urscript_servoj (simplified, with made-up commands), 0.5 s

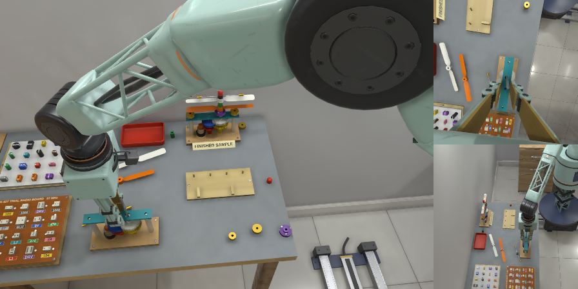R joints 57 56 73 0 50 153, 558 -799 119, 0 0 -100, 50 87 0, 24. Torso joints 155. Base. Camera 600 -331 879, -37 -51 -78, -81 58 1
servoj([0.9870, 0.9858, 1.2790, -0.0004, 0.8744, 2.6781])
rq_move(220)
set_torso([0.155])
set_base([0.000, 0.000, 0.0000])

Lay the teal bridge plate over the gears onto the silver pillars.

servoj([0.9872, 0.9956, 1.2815, -0.0007, 0.8627, 2.6782])
rq_move(255)
set_base([0.000, 0.000, 0.0002])
